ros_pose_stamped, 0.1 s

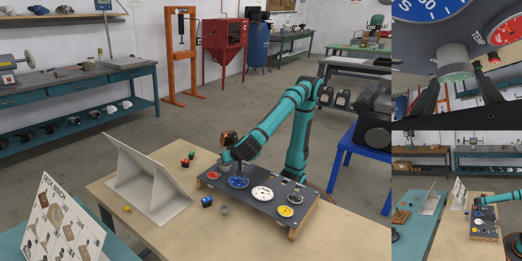R 555 -168 963, -31 -67 -67, 91 -42 0, 58. Base. Camera 1383 393 1603, -67 -60 -44, -66 75 -1
pose: {position: {x: 0.5553, y: -0.1683, z: 0.9627}, orientation: {x: 0.769, y: 0.494, z: -0.342, w: 0.219}}
gripper: {position: 0.0581}
base: {forward: 0.0000, left: 0.0000, turn_left: 0.000}

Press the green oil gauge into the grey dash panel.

pose: {position: {x: 0.5554, y: -0.1681, z: 0.9557}, orientation: {x: 0.769, y: 0.494, z: -0.341, w: 0.220}}
gripper: {position: 0.0481}
